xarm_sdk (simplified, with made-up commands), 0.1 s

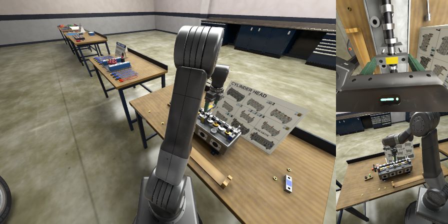R 498 -280 232, 0 0 -100, 61 -80 0, 85. Base. Camera -84 -2 703, 75 -1 -66, -2 -100 0
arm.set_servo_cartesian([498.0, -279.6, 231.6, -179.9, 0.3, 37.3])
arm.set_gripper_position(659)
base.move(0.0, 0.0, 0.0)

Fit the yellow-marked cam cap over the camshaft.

arm.set_servo_cartesian([503.4, -274.6, 218.6, -180.0, 0.0, 37.6])
arm.set_gripper_position(583)
